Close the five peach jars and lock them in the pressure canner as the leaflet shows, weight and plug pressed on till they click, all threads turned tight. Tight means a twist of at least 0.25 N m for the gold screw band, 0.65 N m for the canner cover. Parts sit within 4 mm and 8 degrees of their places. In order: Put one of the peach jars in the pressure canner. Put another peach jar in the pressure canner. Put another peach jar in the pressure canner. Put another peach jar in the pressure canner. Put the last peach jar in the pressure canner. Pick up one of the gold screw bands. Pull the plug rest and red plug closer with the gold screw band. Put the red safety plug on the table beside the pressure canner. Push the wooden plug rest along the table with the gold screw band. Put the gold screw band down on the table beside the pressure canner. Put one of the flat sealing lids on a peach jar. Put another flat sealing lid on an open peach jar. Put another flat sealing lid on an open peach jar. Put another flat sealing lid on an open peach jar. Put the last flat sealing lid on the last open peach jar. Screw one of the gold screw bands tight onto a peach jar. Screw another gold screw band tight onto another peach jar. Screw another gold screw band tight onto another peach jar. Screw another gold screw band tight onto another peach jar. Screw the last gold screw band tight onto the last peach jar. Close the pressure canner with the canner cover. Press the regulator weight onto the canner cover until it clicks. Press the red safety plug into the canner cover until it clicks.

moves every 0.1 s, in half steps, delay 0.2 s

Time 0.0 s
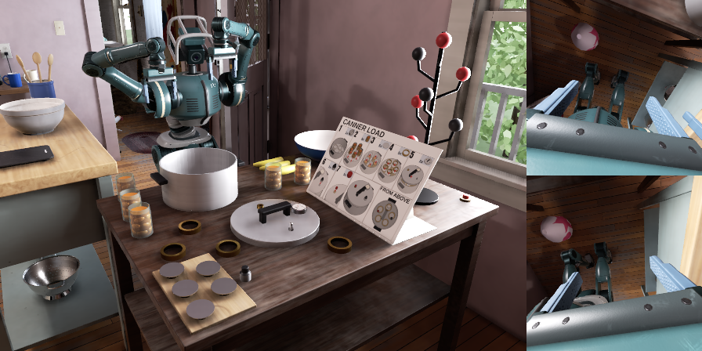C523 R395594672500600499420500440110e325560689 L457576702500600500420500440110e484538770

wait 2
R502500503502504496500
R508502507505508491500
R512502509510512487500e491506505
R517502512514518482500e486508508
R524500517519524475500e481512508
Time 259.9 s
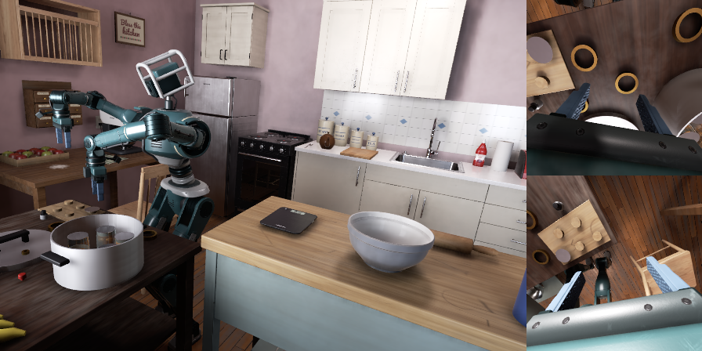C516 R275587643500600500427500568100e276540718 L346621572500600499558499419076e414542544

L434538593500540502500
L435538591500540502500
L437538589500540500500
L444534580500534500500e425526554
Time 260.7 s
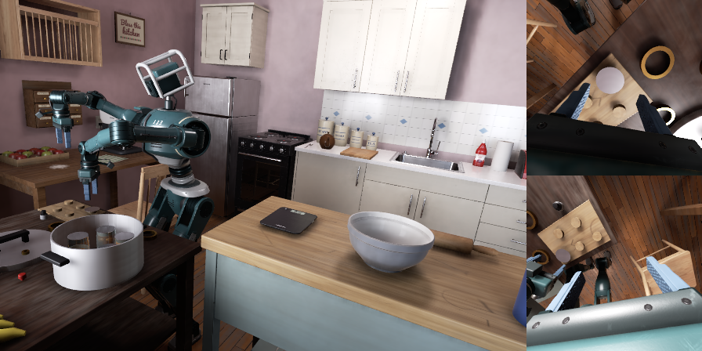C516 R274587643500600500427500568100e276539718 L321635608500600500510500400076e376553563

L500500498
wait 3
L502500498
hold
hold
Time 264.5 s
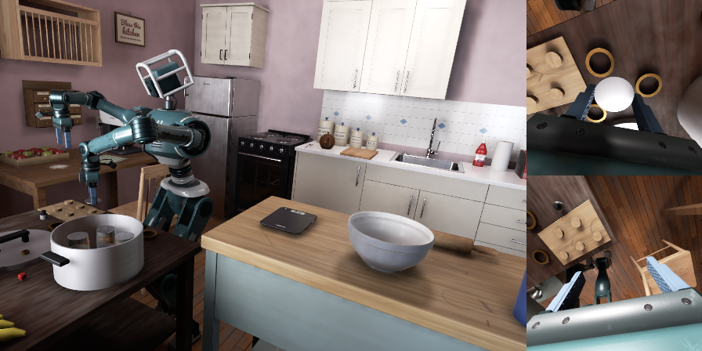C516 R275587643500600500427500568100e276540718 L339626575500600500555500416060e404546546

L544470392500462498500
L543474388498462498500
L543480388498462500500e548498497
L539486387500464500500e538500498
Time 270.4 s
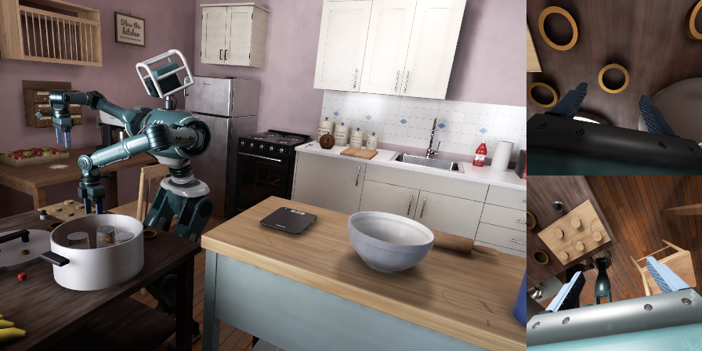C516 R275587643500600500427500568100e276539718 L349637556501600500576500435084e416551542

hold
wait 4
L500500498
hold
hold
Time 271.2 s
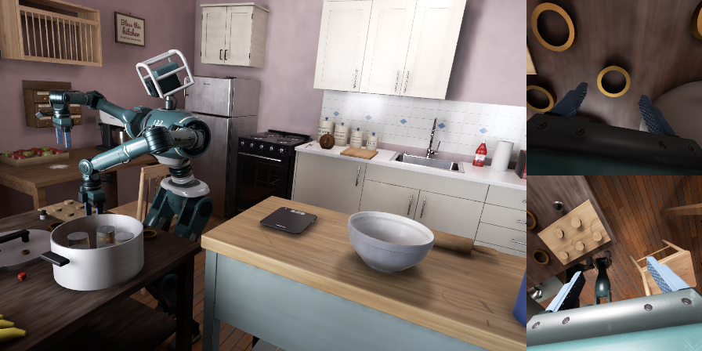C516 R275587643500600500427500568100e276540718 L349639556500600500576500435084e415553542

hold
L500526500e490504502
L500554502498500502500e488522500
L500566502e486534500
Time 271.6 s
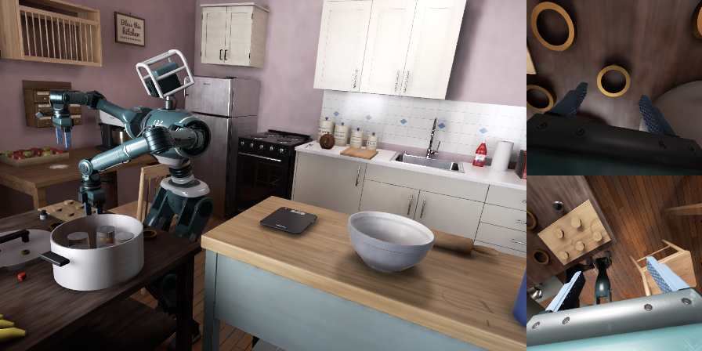C516 R275587643500600500427500568100e276540718 L349640556500600500576500435084e415553542

L500562502e482530503
L500544500e488524502
L500524500
L500508500500500500500
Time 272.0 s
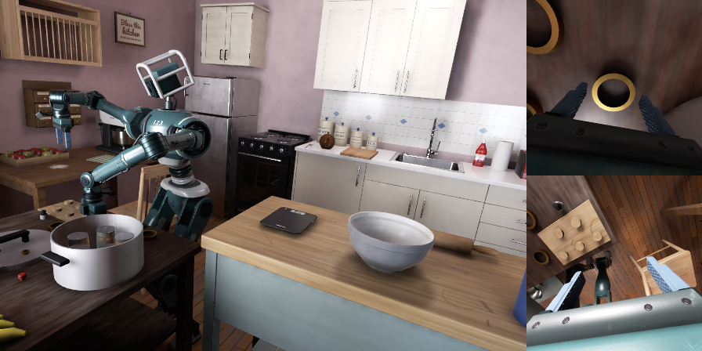C516 R275588643500600500427500568100e276540718 L349653556500600500576500435084e412559542

L500504500
hold
L500500500500500500473
hold
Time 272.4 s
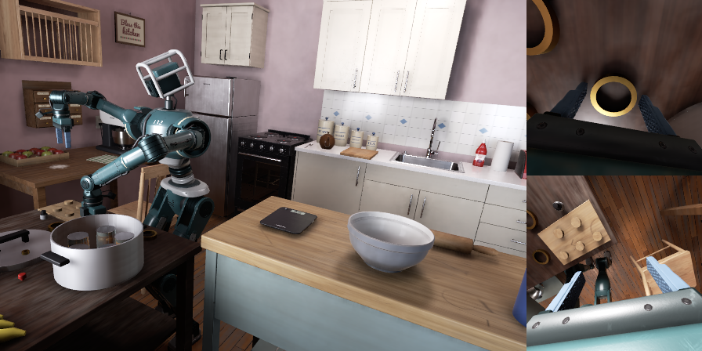C516 R275587643500600500427500568100e276539718 L349655556500600500576500435084e411561542

hold
hold
hold
hold
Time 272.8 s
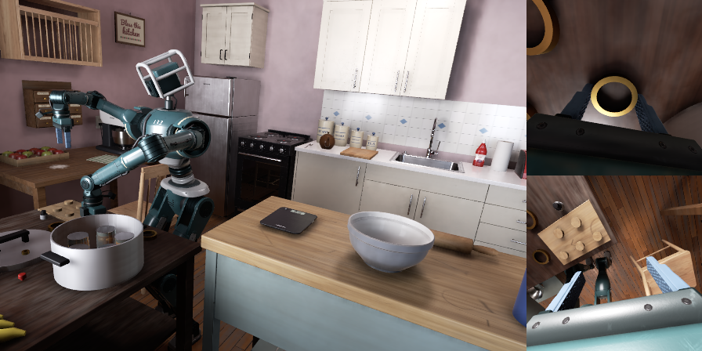C516 R275587643500600500427500568100e276539718 L349655556500600500576500435067e411561542

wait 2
L500486500
L500472498500496500500
L503452495500476500500
L509436491500450500500
L510418486500428500500
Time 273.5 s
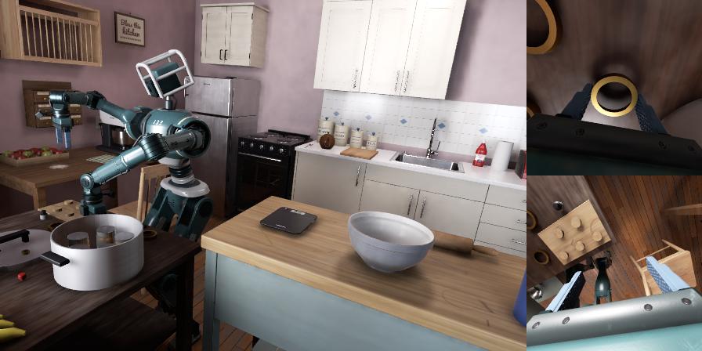C516 R275587643500600500427500568100e276539718 L349652556500600500577500436067e412559542

L514406484502416500500e536448500
L515404477500410498500e535448503
L515412469500410498500e533454505
L515426455500410500500e533464505
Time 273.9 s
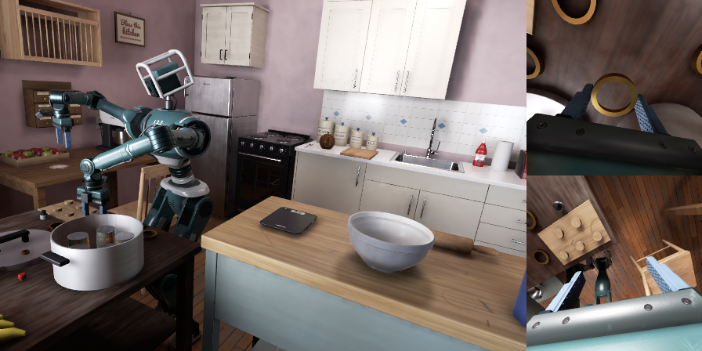C516 R275587643500600500427500568100e276540718 L351636553499600500598501479067e419550541

L515438441500408500500e531472505
L517454425502408500500e525480504
L517468412500410500500e516490501
L516482398500410498500
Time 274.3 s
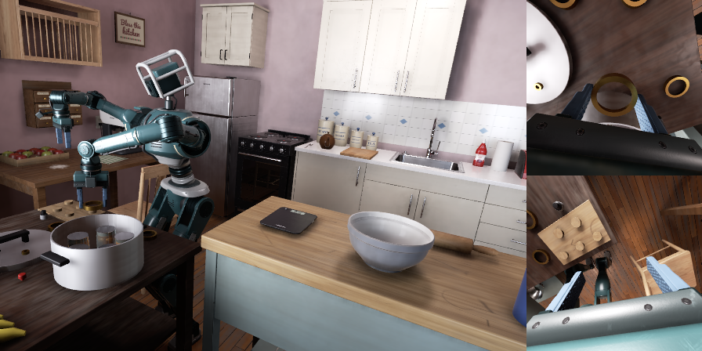C516 R275587643500600500427500568100e276540718 L354619544499600500590501544067e426542542

L517494388500412498500
L516502384500414500500
L515506390498420500500
L510522423498444498500
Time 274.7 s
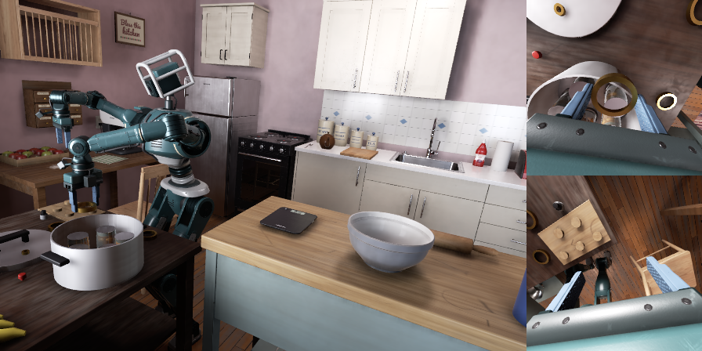C516 R275587643500600500427500568100e276539718 L358614524500600501543499590067e428542542

L506536459498470498500
L502528486
L499510496
hold
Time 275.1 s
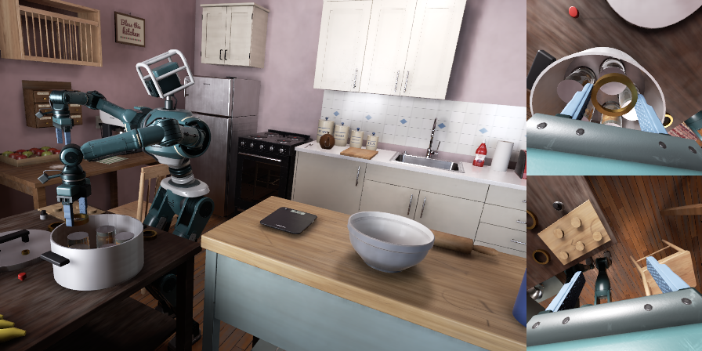C516 R275587643500600500427500568100e276539718 L360618507500600500501500600067e424546542

hold
hold
hold
L500522502
L502544502
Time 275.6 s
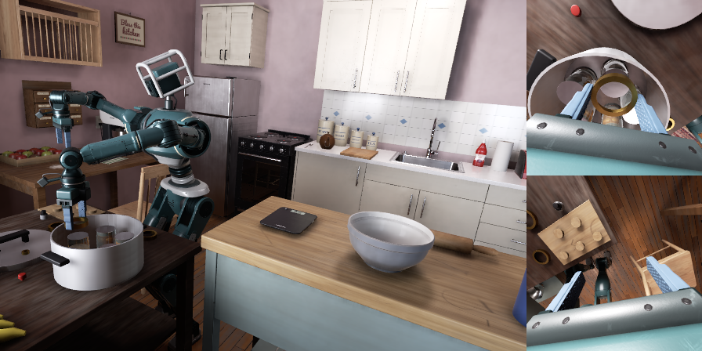C516 R275587643500600500427500568100e276539718 L360620506500600500501500600067e423547542

L502548502
L500536502
L500526502
L500522500
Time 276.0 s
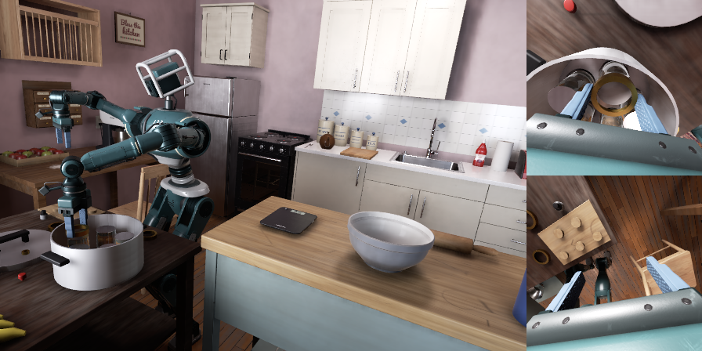C516 R275587643500600500427500568100e276539718 L360628506500600500501500600067e423550541

L500514500
hold
hold
L500498498
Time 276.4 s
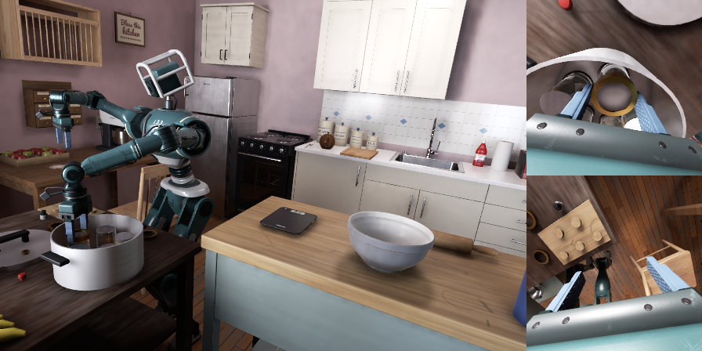C516 R275587643500600500427500568100e276539718 L360631507500600500501500600067e422552541

hold
L500498500500504502500
L500502500500530502500
L500508500500560500500
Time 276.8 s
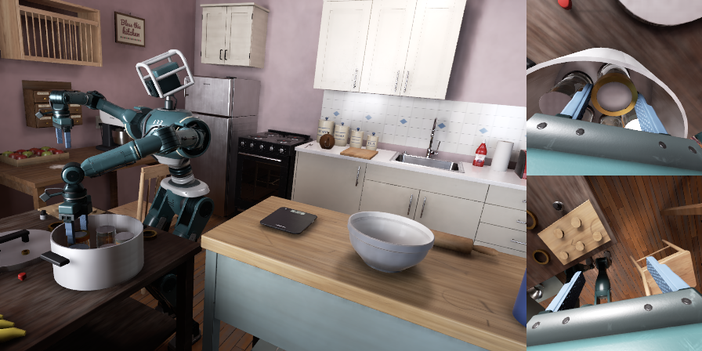C516 R275587643500600500427500568100e276539718 L360632507500600500501500600067e422552541

L500508500498584500500
L500508500500598500500e500504500
L500508500500604500500
L500508502500606500500
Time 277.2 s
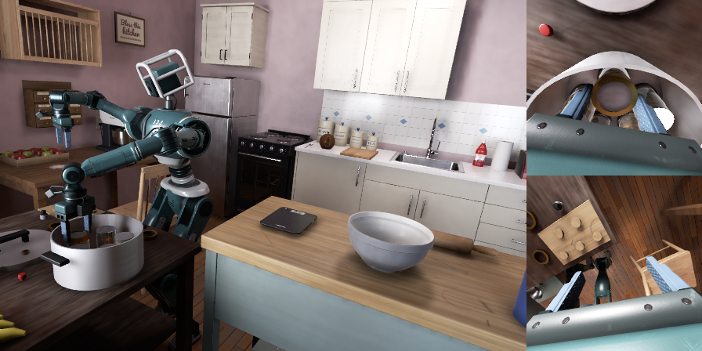C516 R275587643500600500427500568100e276539718 L360632507500600500546500589067e423554541

L502508502500608500500
L500508502500608500500
L500508502500606500500
L500508502500606500500
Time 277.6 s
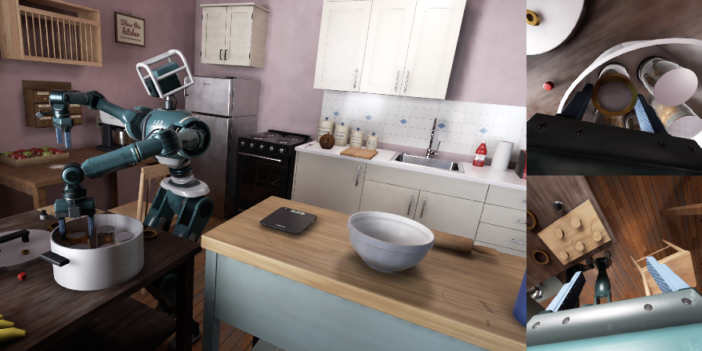C516 R275587643500600500427500568100e276540718 L360632506500600500595500531067e423555540

L500508502500608500500
L500508502500608500500e502504500
L502508502500606500500e500504498
L502508502500606500500e502508498
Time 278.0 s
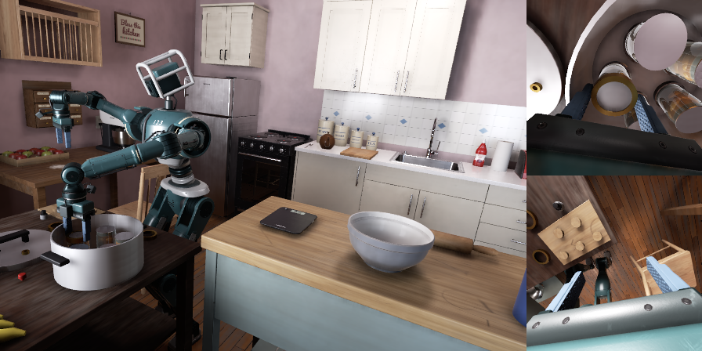C516 R275587643500600500427500568100e276540718 L360632506500600499590500456067e424557540

L502508502502606500500e504510499
L502508502502608500500e502508500
L502508502500608500500
L502508502500606500500
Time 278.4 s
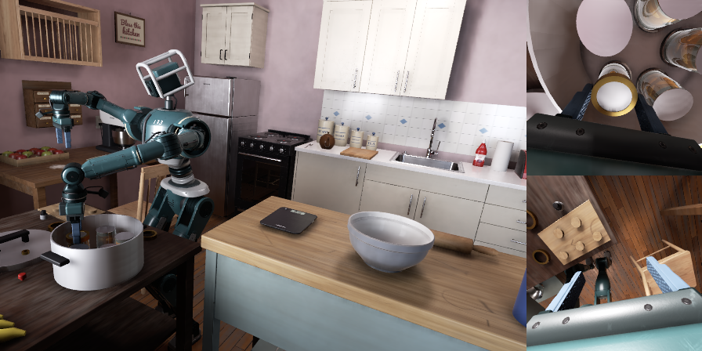C516 R275587643500600500427500568100e276539718 L360632507500600499533500406067e424557540

L502508502502606500500
L502508502502608500500
L502508502500608500500
L502508502500606498500
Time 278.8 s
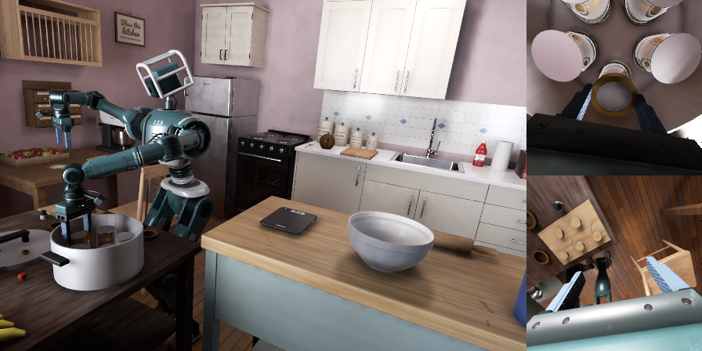C516 R275587643500600500427500568100e276540718 L360632507499600500457499410067e425559540

L502508502500606498500e498500500
L502508502500606498500
L502508502500608498500
L502508502500608500500
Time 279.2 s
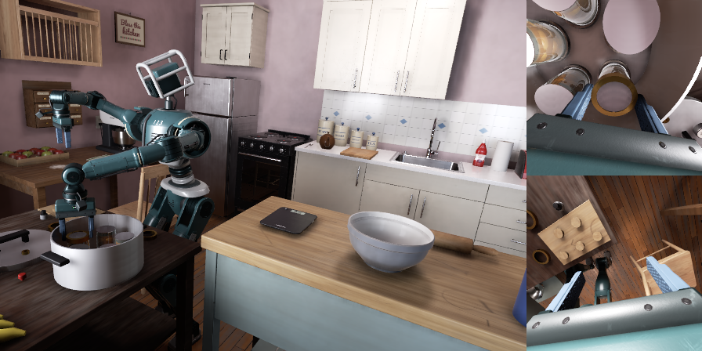C516 R275587643500600500427500568100e276540718 L360633507499600500406499465067e425560540

L502508502502606500500
L502508502500604498500
L502508502500594498500
L502508500500578498510
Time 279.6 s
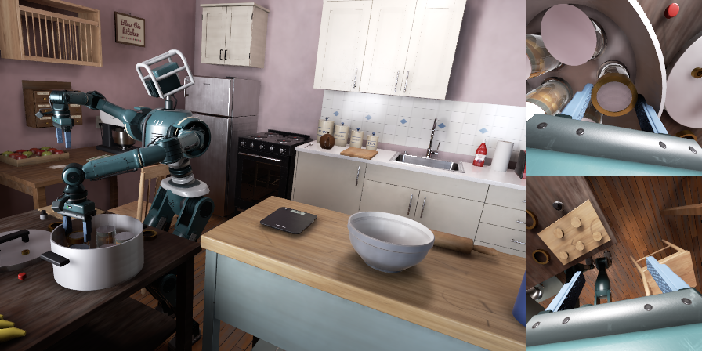C516 R275587643500600500427500568100e276540718 L360633507499600500409499541067e425561540

L502508500502546498506
hold
L500500500500502500500
L500496502498496500500
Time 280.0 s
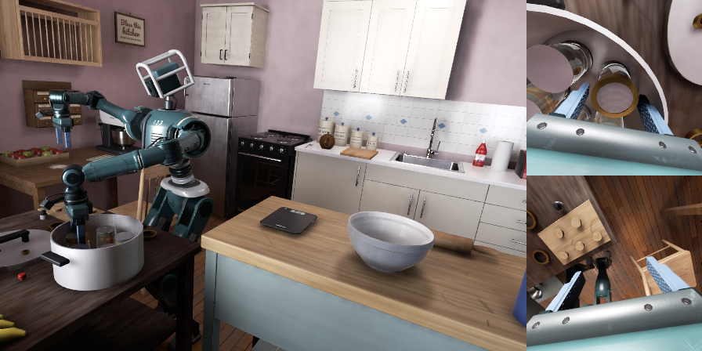C516 R275587643500600500427500568100e276540718 L360634507500600500436500577073e425562540

L500478500500468500500e504482501
L500462500500438500500e500472500
L500468500500412500500
L500488502500398500475
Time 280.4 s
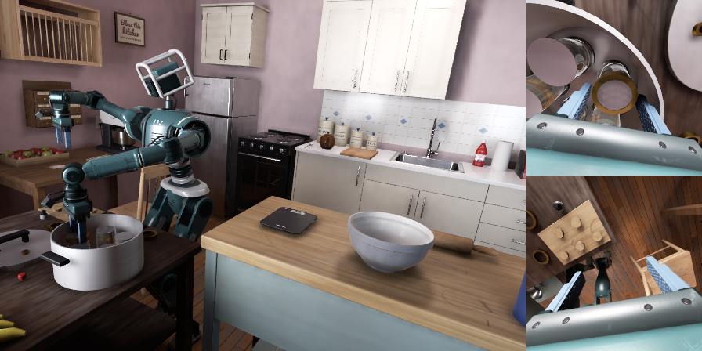C516 R275587643500600500427500568100e276539718 L360631507500600500425500567073e426561540

L500498500500392500500
L500502500500390500500
L500502500500390500500
L500500500500392500500
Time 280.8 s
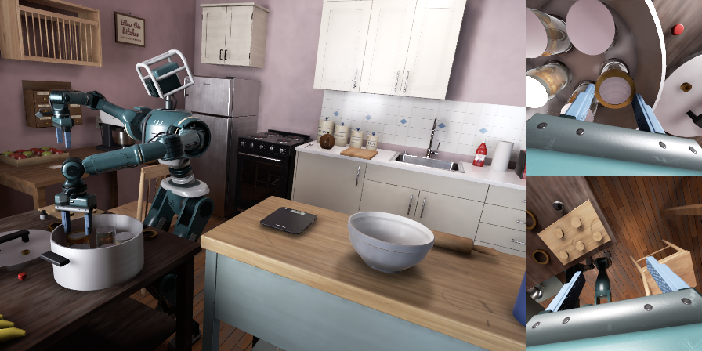C516 R275587643500600500427500568100e276540718 L360628507500600500400500499056e426558540

L500500500500404500500
L500502500500422500500e496490501
L500514500500454500500
L498522500500488500500
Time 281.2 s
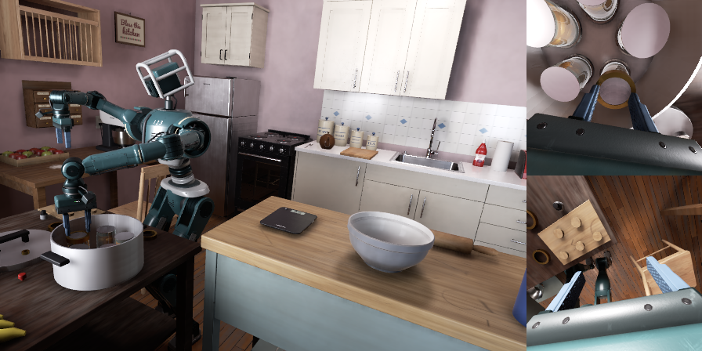C516 R275587643500600500427500568100e276540718 L360628507500600500427500432048e426558540

L500524500500528500500
L500524500500562500500
L500532500500590500500
L500538500500606500500
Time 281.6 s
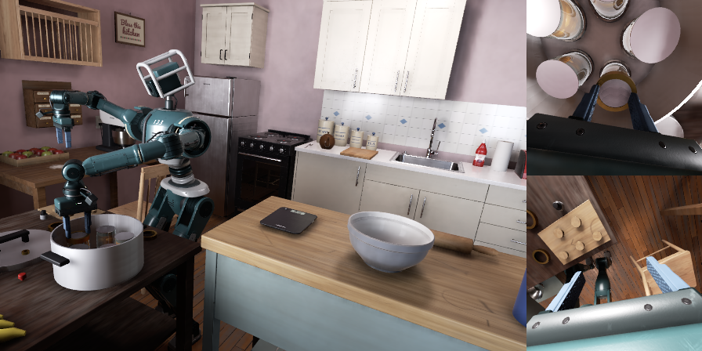C516 R275587643500600500427500568100e276539718 L360630507499600500426499432048e425558540

L500544500502612500500
L500550502502612500500
L500550502502614500500
L503550504502614498500
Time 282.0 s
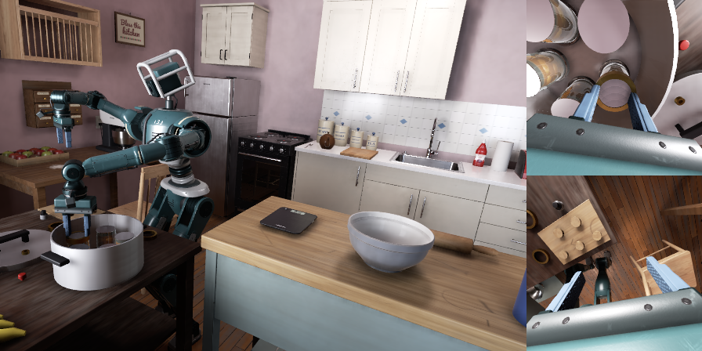C516 R275587644500600500427500568100e276539718 L360630507500600499400499499047e425559540

L503550506502604498500e500516498
L503550508504586497500
L501550508504554497500
L503550508503526495500
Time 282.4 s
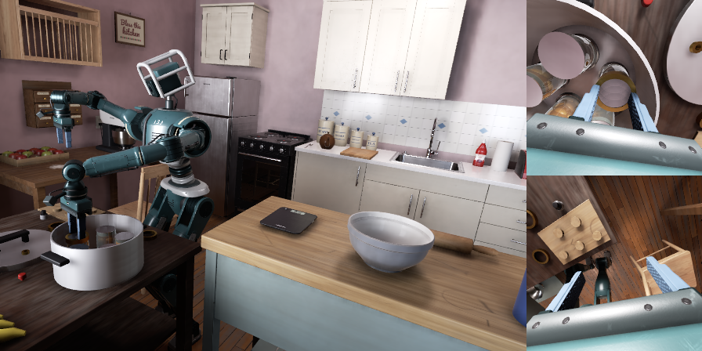C516 R275587644500600500427500568100e276539718 L360630506498600498424500565047e426560540

hold
hold
L503534506
L503518504
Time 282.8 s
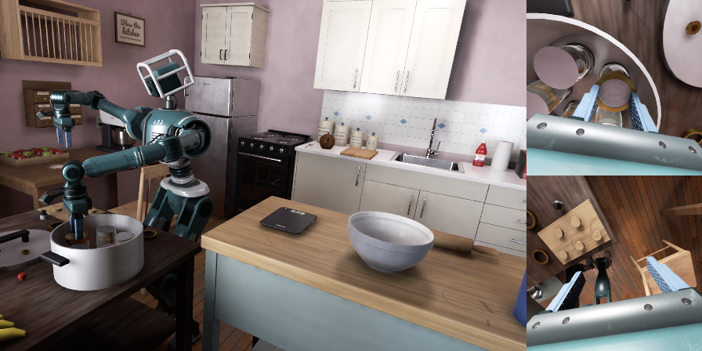C516 R275587644500600500427500568100e276539718 L359630506499600499434500575048e425560540

L503502504
L500486502
L500458500500504500500
L499434504500500502536
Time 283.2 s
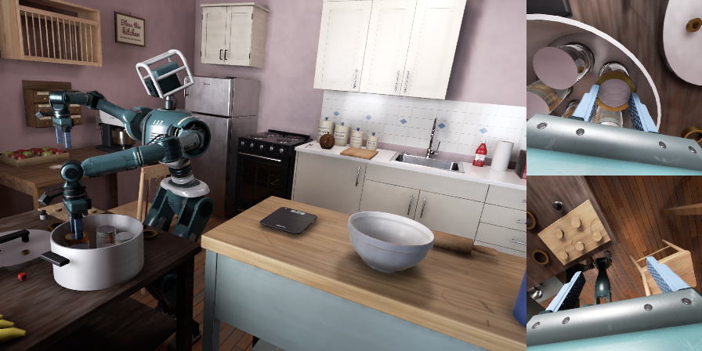C516 R274587643500600500427500568100e276540718 L360630506500600500436500577048e425560540

L498424527500484500500
L494426554500466500500
L491450586500448500500e525464504
L490482607502434500500
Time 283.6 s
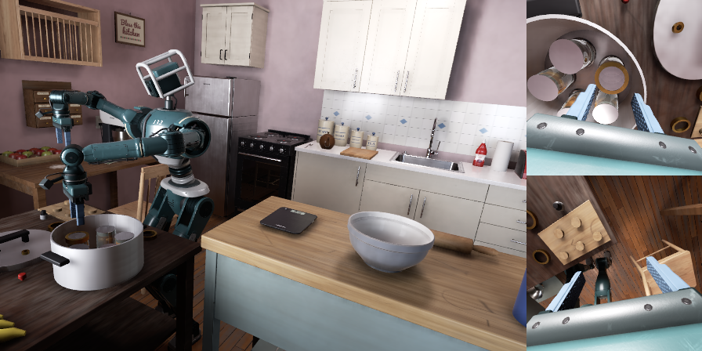C516 R275587643500600500427500568100e276539718 L359616510500600500430500572063e427555540

L488500617502428500500
L488502617502426500500
L492504619500422500500
L498508616500418500500e492484503
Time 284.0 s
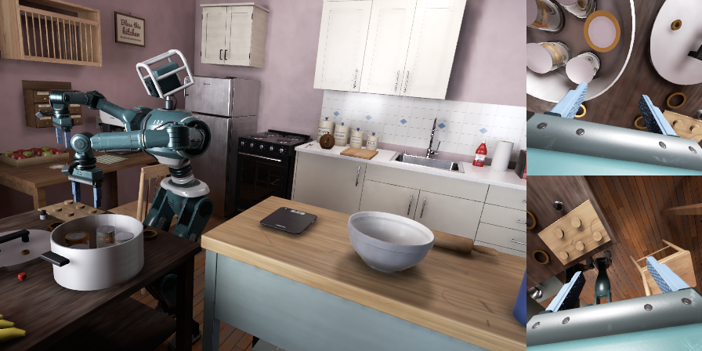C516 R275587643500600500427500568100e276539718 L357611532499600500405500532084e432549541

L508514604502412500500e496484503
L522520590502410500500e502492502
L535528571502410500500e514500500
L547536555502408500500e524506500
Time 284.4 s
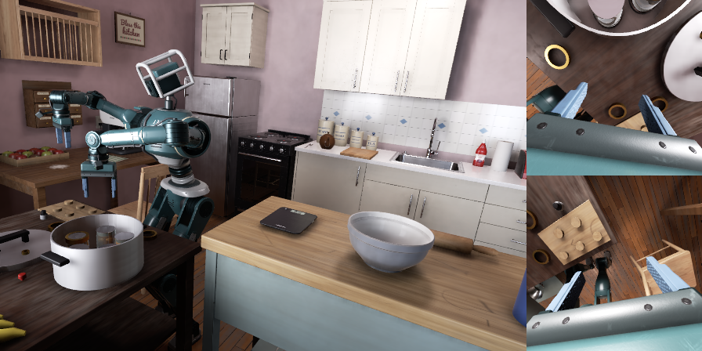C516 R274587643500600500427500568100e276539718 L358613555500600499404500472084e431546541

L558542537502408500500
L568548522500410500500
L580554506500410500500
L588556494500410500500
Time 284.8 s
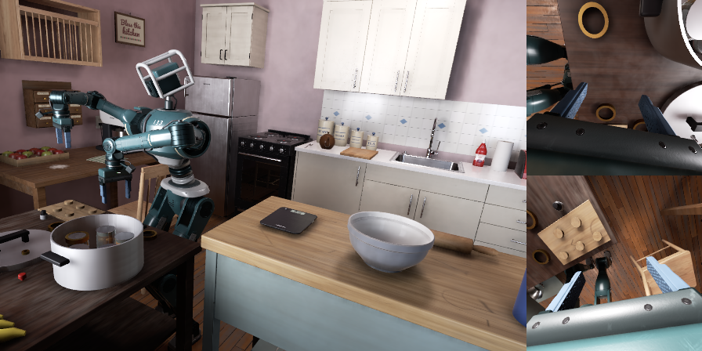C516 R275587643500600500427500568100e276540718 L369621566500600500442500419084e436547541

L591558488502410500500
L589558486500416500500e595536528
L575548488500432500500e575524529
L553534490500450498500e558524523
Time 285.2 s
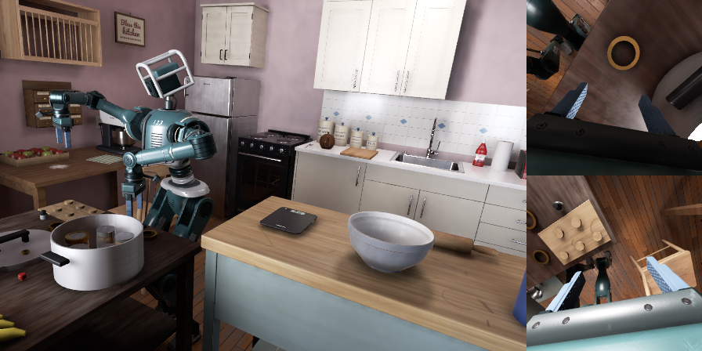C516 R275587643500600500427500568100e276540718 L388633564499600500504500400084e454555543

L527518494500472498500
hold
L500498500
L500500500
